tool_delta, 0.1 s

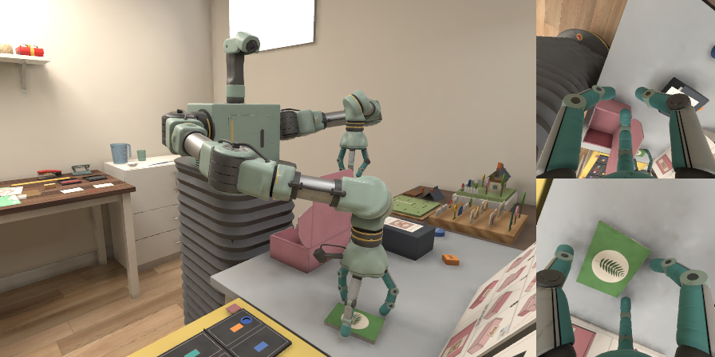R 196 413 590, 0 100 0, 56 0 83, 103, tips 0 -85 146, 40 23 146, -41 24 147. L 294 233 1089, 0 100 0, 98 0 18, 34, tips 0 25 147, 22 -13 147, -21 -13 146. Base. Camera 1236, 0 22 97, 100 -1 0

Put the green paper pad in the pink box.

R500500508500500500499t500500500i500500500m499500500 L500500500500500500499t500500500i500500500m500500500 B500500500
